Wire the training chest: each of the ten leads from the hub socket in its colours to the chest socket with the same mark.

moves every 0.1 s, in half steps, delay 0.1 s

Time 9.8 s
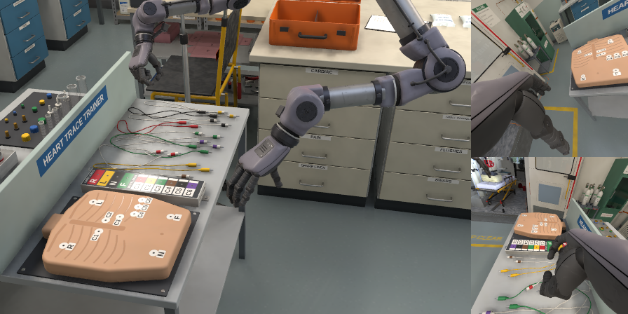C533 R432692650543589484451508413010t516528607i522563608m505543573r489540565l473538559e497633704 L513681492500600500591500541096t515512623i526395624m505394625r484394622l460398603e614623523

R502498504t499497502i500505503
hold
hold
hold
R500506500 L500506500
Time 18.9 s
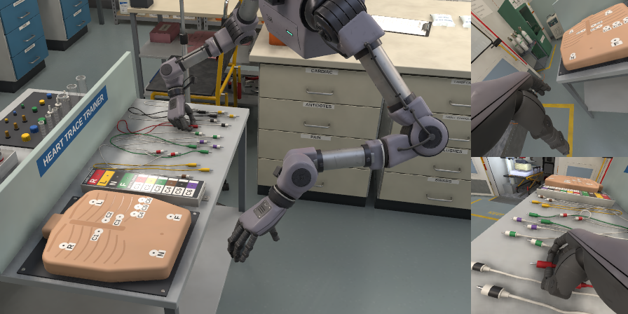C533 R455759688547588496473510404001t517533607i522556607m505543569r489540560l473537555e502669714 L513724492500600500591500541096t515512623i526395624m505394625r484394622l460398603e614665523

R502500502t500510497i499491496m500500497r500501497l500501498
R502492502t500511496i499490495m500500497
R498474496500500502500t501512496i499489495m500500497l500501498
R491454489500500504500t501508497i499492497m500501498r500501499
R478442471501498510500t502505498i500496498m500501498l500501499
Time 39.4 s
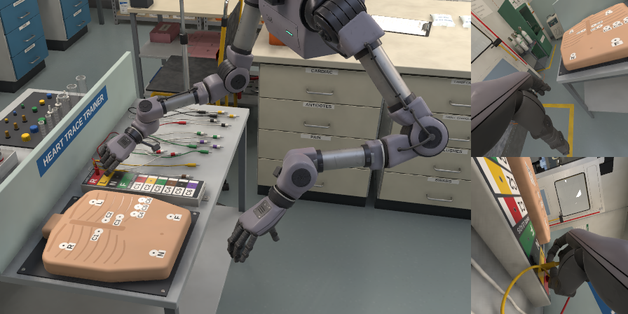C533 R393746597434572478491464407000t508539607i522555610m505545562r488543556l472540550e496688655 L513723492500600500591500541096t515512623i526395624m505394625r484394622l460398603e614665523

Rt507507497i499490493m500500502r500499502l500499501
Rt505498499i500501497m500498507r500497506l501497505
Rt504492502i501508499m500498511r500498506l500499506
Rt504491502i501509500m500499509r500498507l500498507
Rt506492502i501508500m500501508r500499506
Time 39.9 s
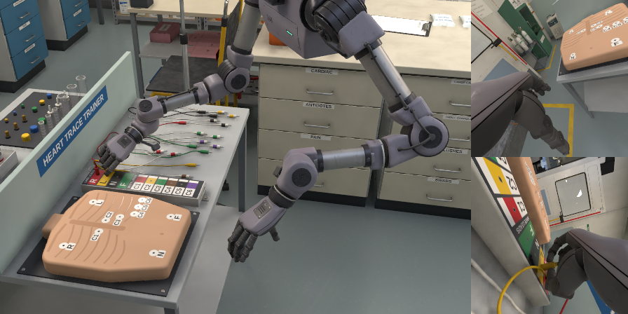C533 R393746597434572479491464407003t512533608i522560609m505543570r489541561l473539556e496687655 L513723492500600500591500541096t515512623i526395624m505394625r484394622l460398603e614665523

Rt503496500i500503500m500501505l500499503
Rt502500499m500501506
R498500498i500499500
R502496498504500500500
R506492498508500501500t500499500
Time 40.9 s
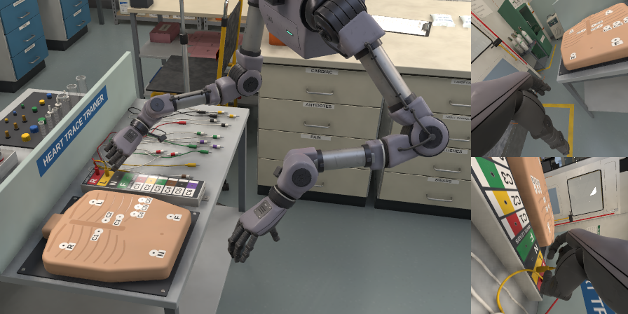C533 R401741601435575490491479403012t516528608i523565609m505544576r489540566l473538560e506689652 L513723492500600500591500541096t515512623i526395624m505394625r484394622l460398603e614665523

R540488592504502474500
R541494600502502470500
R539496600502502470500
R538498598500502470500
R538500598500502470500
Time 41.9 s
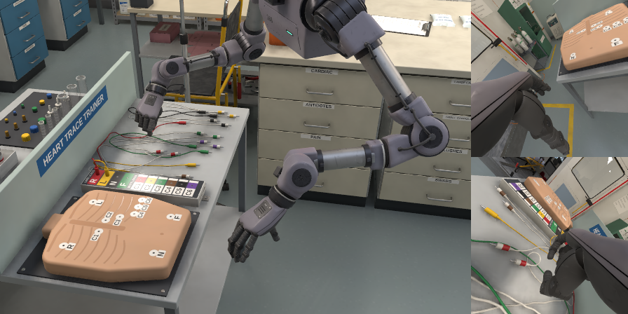C533 R424740651481598496480492402012t516528608i523565609m505544574r489540566l473538560e510679702 L513723492500600500591500541096t515512623i526395624m505394625r484394622l460398603e614664523

R538506596502502470500
R538508596500502468500
R538508596500502470500
R538510598502502470500
R538514596502502470500
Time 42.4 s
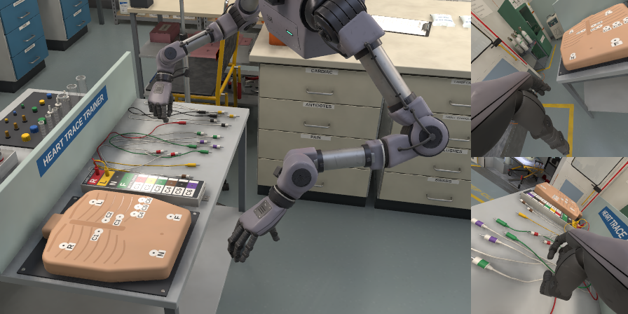C533 R435741677508600497477499403012t516528608i523565609m505544574r489540566l473538560e504660724 L513723492500600500591500541096t515512623i526395624m505394625r484394622l460398603e614665523

R538516594500502470500
R538520596500502470500
R538526594502502470500
R536530590502502472500
R533530580502502474500
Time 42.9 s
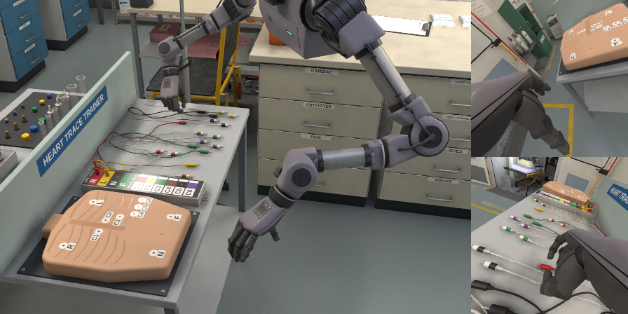C533 R447747702535594497475506403012t516528608i523565609m505544574r489540566l473538560e499653728 L513723492500600500591500541096t515512623i526395624m505394625r484394622l460398603e614665523

R528528566503500480500
R519520545501500486500
R512512527501500490500
R505506514
hold
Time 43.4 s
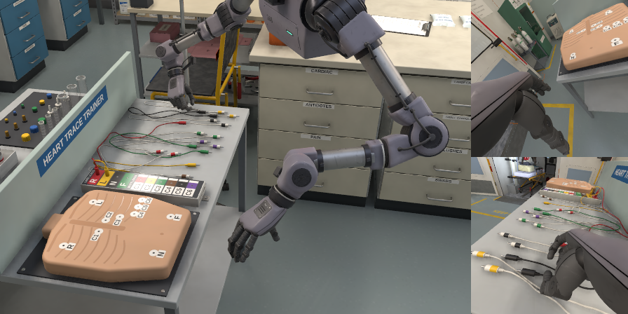C533 R453751716548588497475510404012t516528608i523565609m505544574r489540566l473538560e494659721 L513723492500600500591500541096t515512623i526395624m505394625r484394622l460398603e614665523

hold
hold
R504502502500502500500
R510504501500506500500t500501500i500499500
R520508503500514500500t500503499i500498499
R528512504500518500500t500501500i500499500
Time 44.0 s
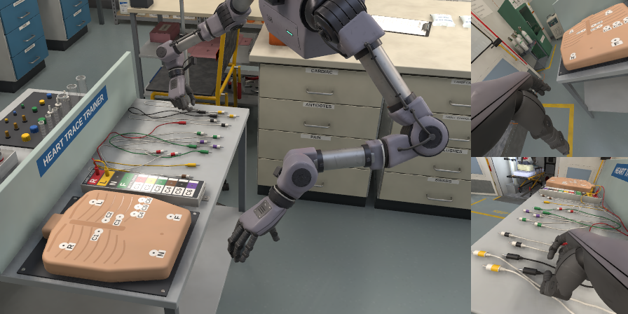C533 R454752716548588496474510404012t516528608i523565609m505544574r489540566l473538560e494659722 L513723492500600500591500541096t515512623i526395624m505394625r484394622l460398603e614665523

R532518506500520500500t500501500i500499500
R528522504500518500500t500503499i500497499m500499498r500500498l500500498
R516522501500512500500t500500501i500499500m500499500r500500501l500499500
R508524499t500501500i500498500r500500501l500499500
R502522500t500499501i500501501m500500501r500500501l500500501
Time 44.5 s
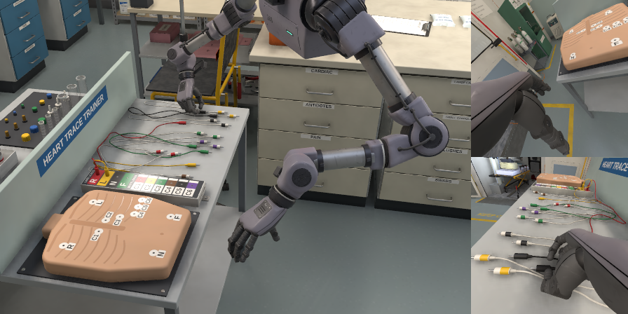C533 R461757716547588489460510409007t516531608i522562608m505543573r489540565l473537559e500658724 L513723492500600500591500541096t515512623i526395624m505394625r484394622l460398603e614665523

R502516500
R502510500t499499501
Rt498502501i500497500
Rt498504501i500496501
Rt498501501
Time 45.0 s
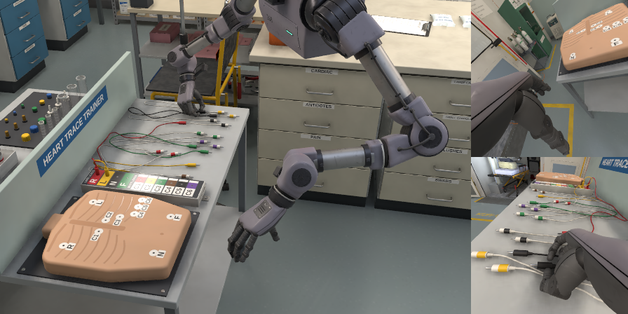C533 R460759717547588489459510409007t517531607i522562609m505543574r489540566l473537560e499660722 L513724492500600500591500541096t515512623i526395624m505394625r484394622l460398603e614665523

Rt498498501i500496501
Rt498498501i500496501
Ri500496500
Ri500496500
Rt498501501i500499500
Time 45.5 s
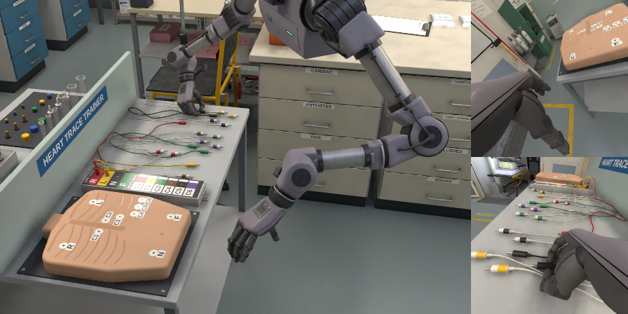C533 R460759716547588489459510409004t518530607i522556609m505543574r489540566l473537560e499660722 L513724492500600500591500541096t515512623i526395624m505394625r484394622l460398603e614665523

Rt498505500i500497499m500500499r500500499l500500499
Rt499508498i500494497m500500497r500500497l500500497
Rt499509497i500493496
Rm500500497r500500497l500500497
Rt499509498m500500497r500500497l500500498
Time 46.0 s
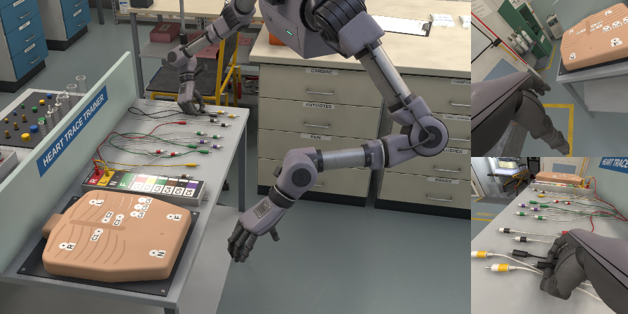C533 R460759717547588489459510409002t518532607i522555608m505543572r489540564l473537557e499660722 L513724492500600500591500541096t515512623i526395624m505394625r484394622l460398603e614665523

R502508496m500500497r500500497l500500498
Rm500500497r500500497l500500498
hold
Rm500500497r500501497l500501498
R502502496t499512496i499490495m500500497l500501498
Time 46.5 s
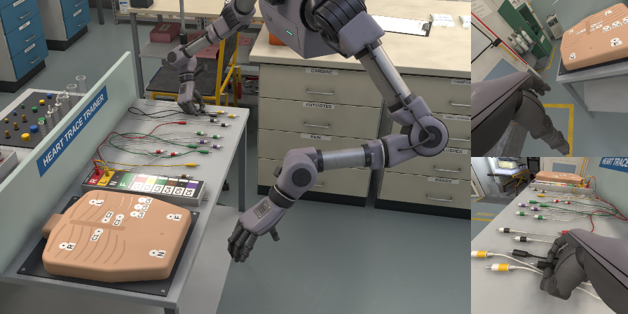C533 R461759717547588489459511409002t518532607i522554608m505543567r489540559l473537554e499661722 L513724492500600500591500541096t515512623i526395624m505394625r484394622l460398603e614665523

R502490496t499513495i499489494m500500497
R497474490498500502500m500501498r500501499l500501499
R491454481498498506500t501512496i499490495l500501499
R481442461501496512500t502508498i500494498m500501499r500501499
R470440434499494520500t502507498m500501499r500501499l500501499
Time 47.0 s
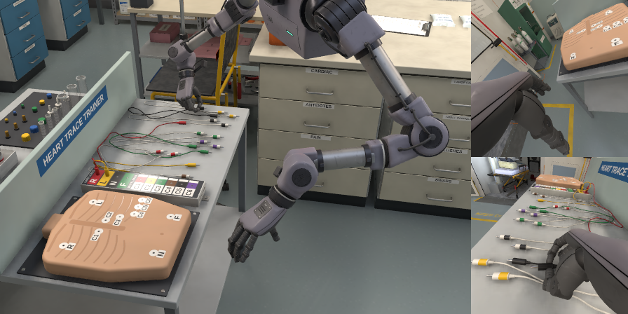C533 R459753714544589490460509409001t514533608i522554609m505544563r488542557l472539552e501655727 L513723492500600500591500541096t515512623i526395624m505394625r484394622l460398603e614665523

R462446412498494524500t502506497i500495497r500501499
R458454407498494526500t502508496i499493496
R458460405498494528500t502509496i499492495
R456464403498492530500t502511495i499491495
R456472403500492530500t502512495i499490494
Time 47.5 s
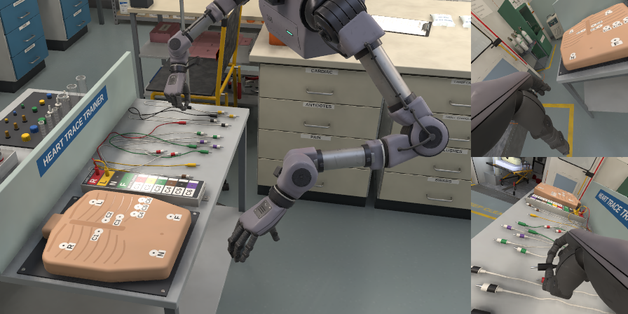C533 R448740691523597492464501407002t514533608i522554609m505545563r488543556l472540551e501641736 L513723492500600500591500541096t515512623i526395624m505394625r484394622l460398603e614665523

R454478403500494530500t503513494i499489493
R453480399498494530500t503514494i499488493
R453484399498492530500
R453488399500492530500
R453490399500492530500t503512494i499489493
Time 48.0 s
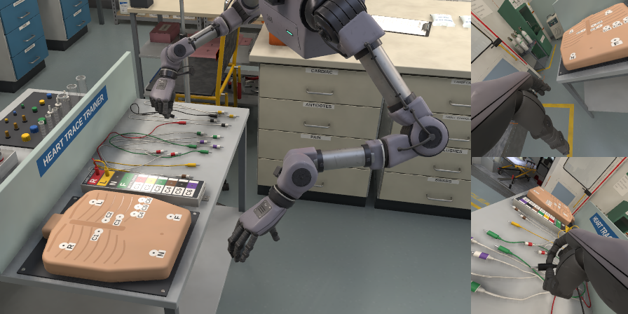C533 R435734665497600492472492404001t514534608i521554609m505545563r488543555l472540551e507655728 L513723492500600500591500541096t515512623i526395624m505394625r484394622l460398603e614665523

R453490399500492532500t503508497i499493496
R453492401500492532500t503506497i499495497
R453494401500492530500
R454494403500492530500
R453492401500492532500
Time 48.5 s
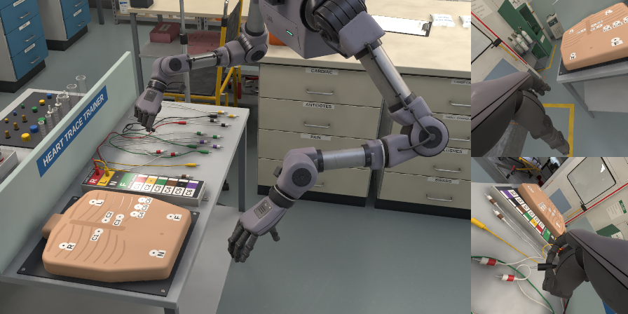C533 R421732639471595491483485403002t514533609i522554609m505545563r488543555l472540551e512680700 L513723492500600500591500541096t515512623i526395624m505394625r484394622l460398603e614665523

R453496401500492530500i499494497
R453498399500494530500
R453498401500494530500
R455502401500492530500t502508496i499493496
R456504403500492530500t502509496i499492496
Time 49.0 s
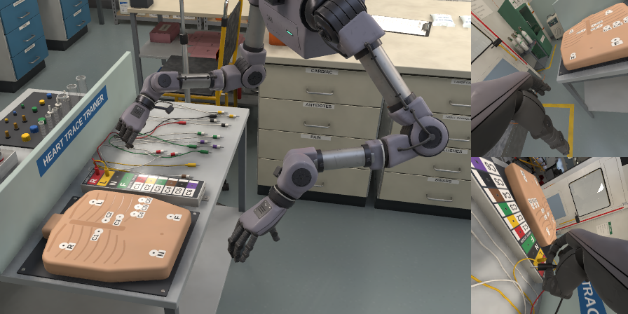C533 R408731612447584488494482402002t514533608i522554609m505545563r488543555l472540551e510690668 L513723492500600500591500541096t515512623i526395624m505394625r484394622l460398603e614665523

R460514414500494526500t502511495i499491494
R470530436501496520500t503512495i499490494
R482538463501496512500t503513494i499489493
R493534486500498506500i499488493
R500524500
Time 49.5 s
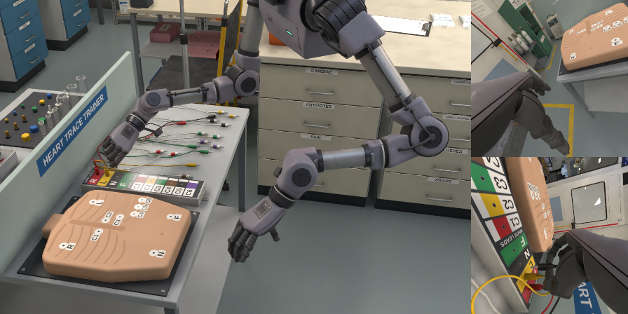C533 R399737595433573486502482402001t514533608i521554609m505545563r488543555l472540551e504689649 L513723492500600500591500541096t515512623i526395624m505394625r484394622l460398603e614665523

R502512502t503509496i499492495
Rt503506497i500495497
hold
hold
hold
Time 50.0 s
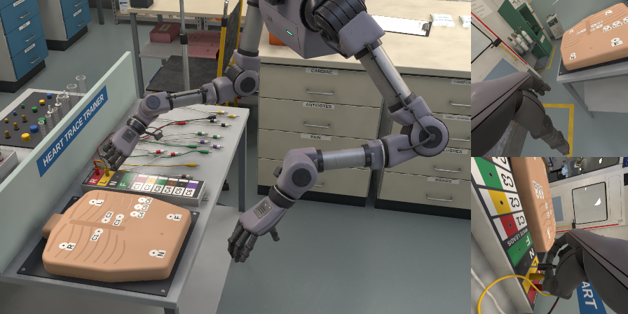C533 R399739595433573486502482402002t515533609i521554609m505545563r488543555l472540551e504689649 L513723492500600500591500541096t515512623i526395624m505394625r484394622l460398603e614665523

hold
hold
hold
R500502500496500498500
R500504500492500499500
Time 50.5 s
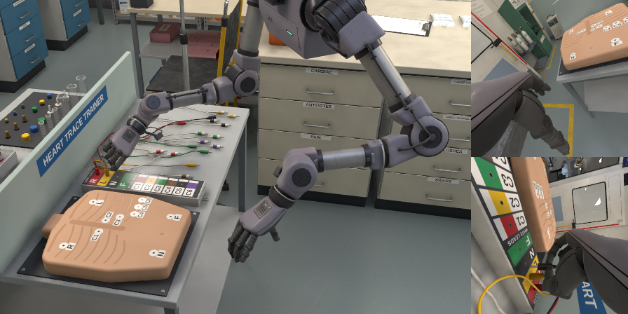C533 R399739595433573486502482402002t515533608i521554609m505545563r488543555l472540551e504689649 L513723492500600500591500541096t515512623i526395624m505394625r484394622l460398603e614665523

R500506500486500497500
R500508500482500495500
R500508500484500495500
R500504500488500499500
R498506496
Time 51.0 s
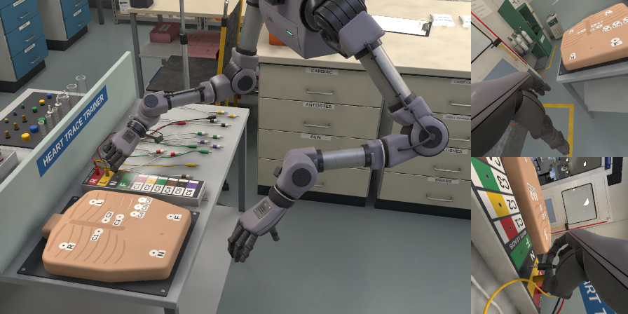C533 R399741595435573476501470405002t515533608i522554609m505545563r488543555l472540551e502689654 L513723492500600500591500541096t515512623i526395624m505394625r484394622l460398603e614665523

R494510496
R492510495
R496508496500500498500
R504504500
R510502501
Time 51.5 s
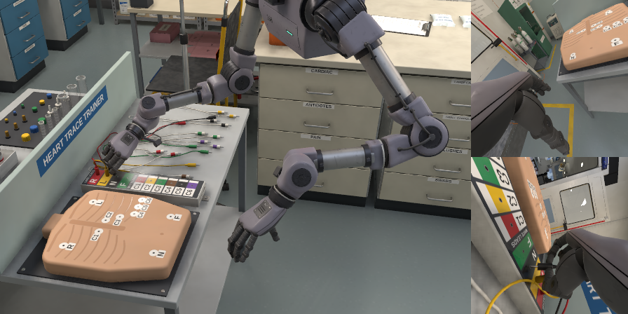C533 R398742594436572475501468405002t515533608i521554609m505545563r488543555l472540551e499688654 L513723492500600500591500541096t515512623i526395624m505394625r484394622l460398603e614665523

R514502503
R514502505
R516502505t502508497i499494497
R514504505t503510496i500493496
R510502501t503511495i499491495
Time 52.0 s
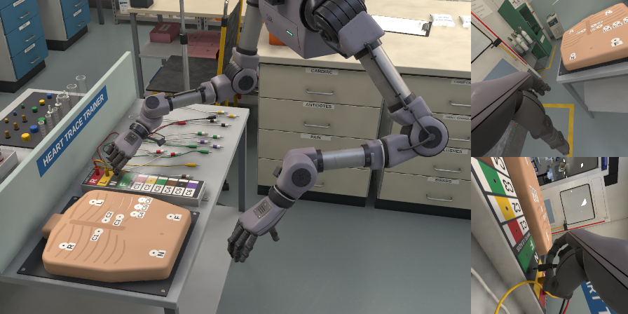C533 R401743595436572475501468405002t514533608i521554609m505545563r488543555l472540551e502689655 L513724492500600500591500541096t515512623i526395624m505394625r484394622l460398603e614665523

Rt503508497i500494497
hold
R500500500
hold
hold
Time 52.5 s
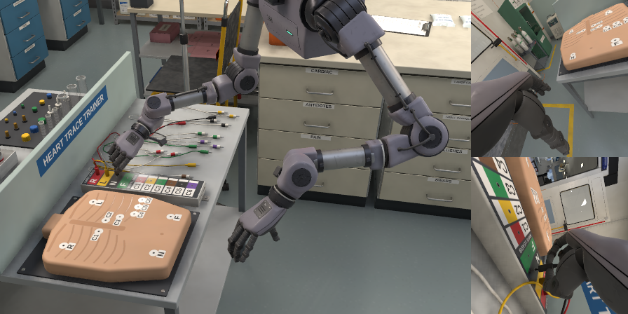C533 R402743595436572475501468405002t513533609i521554609m505545563r488543555l472540551e504689655 L513723492500600500591500541096t515512623i526395624m505394625r484394622l460398603e614665523

R502504500t503509496i499492496
R504510502t503513494i499489493m500500501r500500501
R504518504498500500500t504516493i499486492
R504522506494500498500t505519490i499484489
R503522508494500498500t506521489i499481487
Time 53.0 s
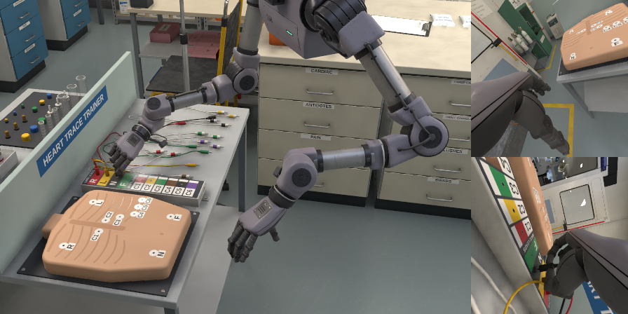C533 R402745595435572474501467406001t512534608i521554610m505545563r488543556l472540551e503689656 L513723492500600500591500541096t515512623i526395624m505394625r484394622l460398603e614665523

R505524508494500498500t507523487i498479483m500500499
R505522508t508524486i498476481r500500499
R505522508t509526483i498474478
R508522505t509526484
R510522505
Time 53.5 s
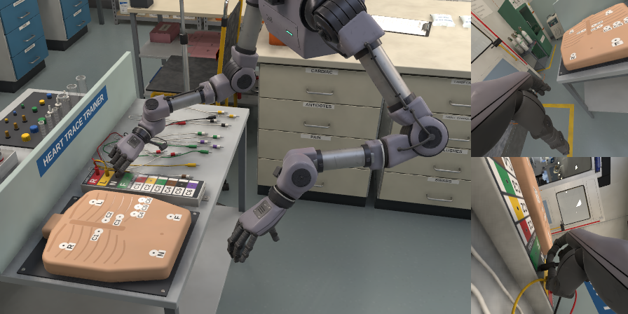C533 R402746596436571471500463407000t510536607i522555610m505545563r488543555l472540551e501689657 L513723492500600500591500541096t515512623i526395624m505394625r484394622l460398603e614665523

R511522507
R511520509
hold
R511520511
R509520511502500498500
hold
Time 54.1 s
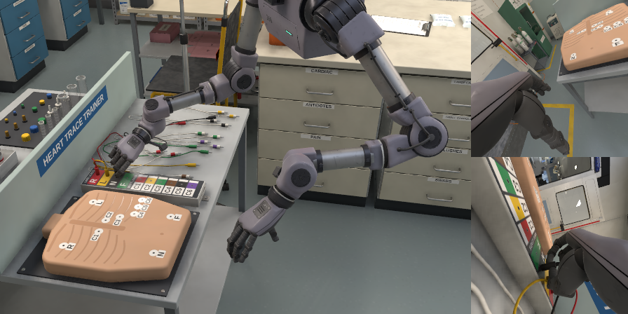C533 R402747595436571471500462407000t509538607i522555610m505545563r488543555l472540551e501689658 L513723491500600500591500541096t515512623i526395624m505394625r484394622l460398603e614665523

hold
R504510506t510522486i498474480
R502502500t509518490i498477484r500501500
R500500500t509514493i499481488m500500499l500501499
R500498500t508512494i499484490
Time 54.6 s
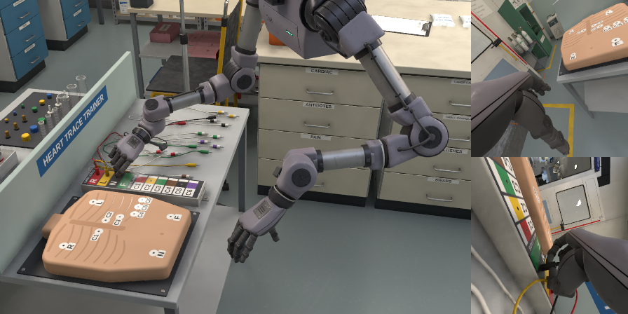C533 R402747595436571471500463407000t509538607i522555611m505545563r488543555l472540551e501689657 L513723492500600500591500541096t515512623i526395624m505394625r484394622l460398603e614665523

Rt507508496i499490493m500499502r500499502l500499501
Rt505499499i500501497m500498507r500499505l501497505
Rt504493501i501508499m500500508r500498507l500498505
Rt505492501i501509499m500500510r500499506l501497506
Rt504493501i501509500m500501508r500499507l500499505
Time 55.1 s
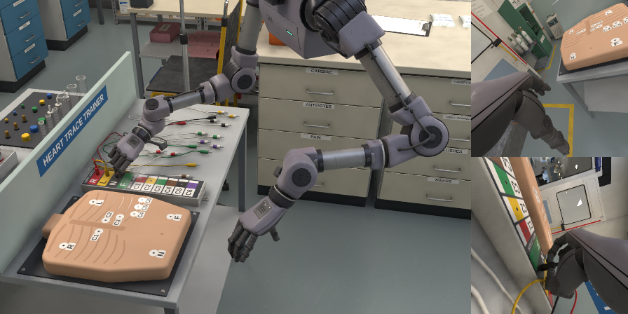C533 R402746596436572472500463407002t513534608i522558609m505544567r488542560l473538554e501689657 L513723492500600500591500541096t515512623i526395624m505394625r484394622l460398603e614665523

Rt502497500i501504500r500498507l500500504
Ri500500501m500501506r500498504
Rt499501499i500499500m500501506r500499500
R502498496504500500500t499501500i500499500
R506492498508500501500t499500500
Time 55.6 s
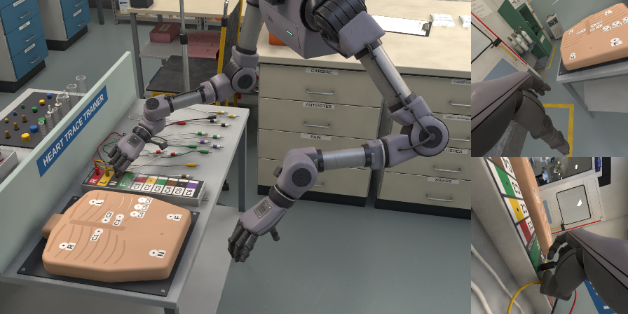C533 R402746596436571472500463407011t516528608i522565610m505543574r489540568l473538559e502689657 L513724492500600500591500541096t515512623i526395624m505394625r484394622l460398603e614665523

R514484497514500503500
R524476504520500503500t500499500i500501500
R537474518524500496500m500499497
R542474531521504487500m500499496
R539478546512508475500
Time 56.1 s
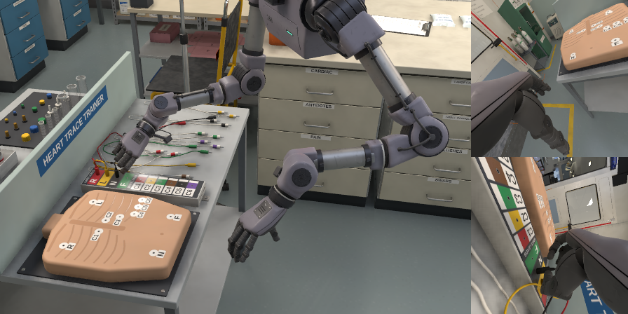C533 R408742597436575481501476403012t515528608i523565610m505544578r489540567l473538560e510690654 L513723492500600500591500541096t515512623i526395624m505394625r484394622l460398603e614665523

R538486554504510468500
R534492558502508464500
R534496556502508464500
R536500554500508464500
R536502554500510464500
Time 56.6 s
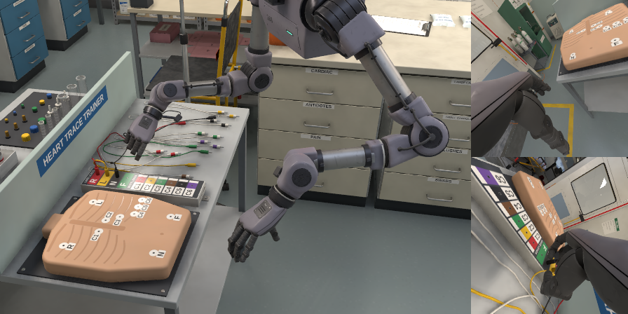C533 R418739611458590490488484402012t515528608i523565610m505544575r489540567l473538560e516690663 L513723492500600500591500541096t515512623i526395624m505394625r484394622l460398603e614665523

R536504556500510462500
R534504556502508464500
R534506554502508464500
R534506554500508464500
R536508556500510464500
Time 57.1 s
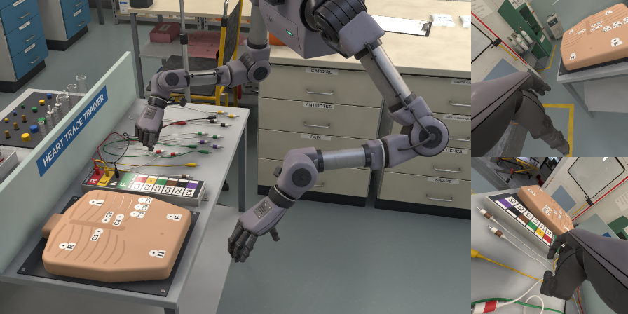C533 R429740626489599492476490404012t515528608i523565610m505544575r489540567l473538560e514688678 L513723492500600500591500541096t515512623i526395624m505394625r484394622l460398603e614665523

R536510558500510464500
R536514556500508462500
R534518556500508464500
R536526558502510464500
R538534556502510464500
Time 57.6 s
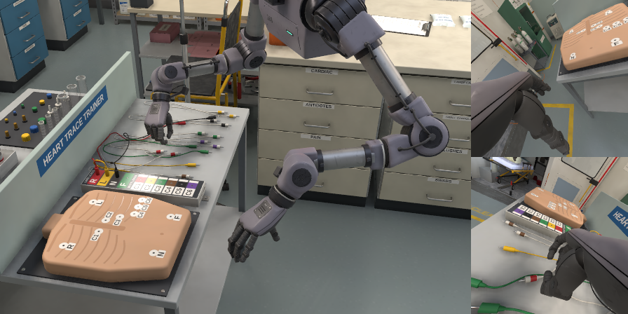C533 R439743640521598492466499406012t515528608i523565610m505544575r489540567l473538560e510683694 L513723492500600500591500541096t515512623i526395624m505394625r484394622l460398603e614665523

R531536546500508468500
R525532540500506474500
R518524529501504482500
R511514517499502488500
R505506508
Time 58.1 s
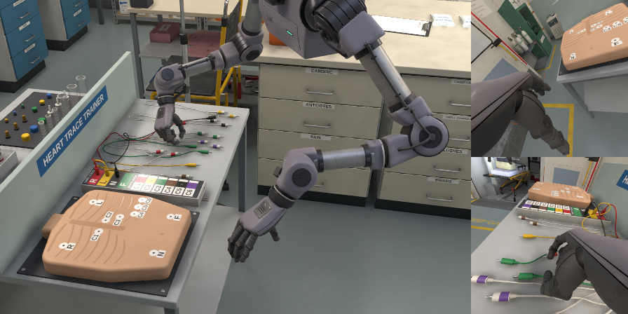C533 R448751652545589490461509409012t515528608i523565610m505544575r489540567l473538560e508679700 L513723492500600500591500541096t515512623i526395624m505394625r484394622l460398603e614665523

hold
hold
hold
R508504499
R518508499500498500500
R530514498500496500500
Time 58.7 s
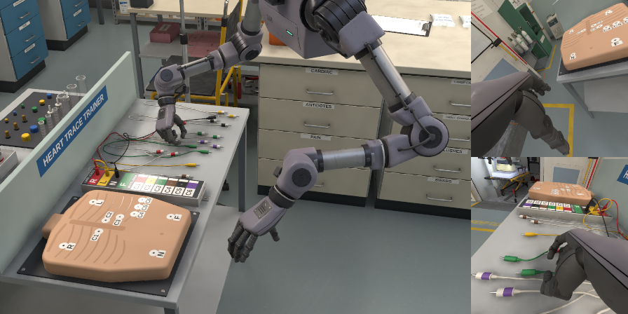C533 R449752653547588489461510409012t515528608i523565610m505544575r489540567l473538560e507679701 L513723492500600500591500541096t515512623i526395624m505394625r484394622l460398603e614665523

R536518498500496500500
R532522498
R520524499500498500500
R508522499
R502516500
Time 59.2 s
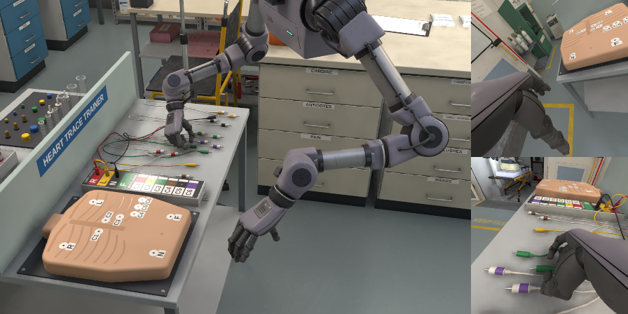C533 R457757653547588491463510408012t515528608i523565610m505544575r489540567l473538560e512680699 L513724492500600500591500541096t515512623i526395624m505394625r484394622l460398603e614665523

hold
R500502500
Rt500502500i500498500
Rt500505500i499495500
hold
